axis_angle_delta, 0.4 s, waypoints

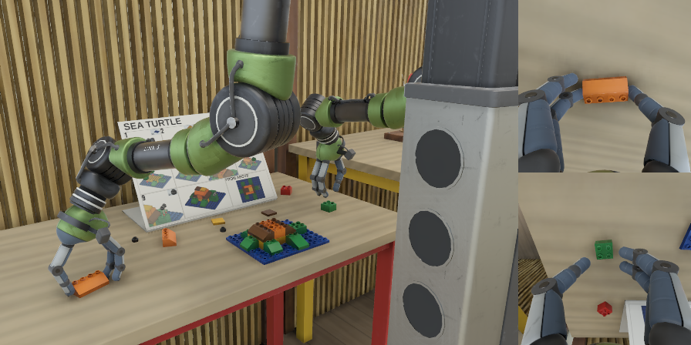R 530 -161 64, 0 0 -100, -31 95 0, 41, tips 0 -30 145, 12 29 147, -12 29 147. L 357 485 20, 0 0 -100, -34 94 0, 63, tips 0 40 145, 12 -46 147, -12 -35 146. Base. Camera -451 475 438, 88 -38 -27, -40 -92 -1

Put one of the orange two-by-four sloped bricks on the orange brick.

right gripper: 4.2; thumb: 0.0 0.0 0.0; index: 0.0 0.0 0.0; middle: 0.0 0.0 0.0
left position: 0.0 0.0 0.5; rotation: -0.07 0.11 0.99 0.5; gripper: 4.8; thumb: 0.0 -1.1 -0.1; index: 0.0 0.0 0.0; middle: 0.0 1.8 -0.4
base: 0.0 0.0 0.0
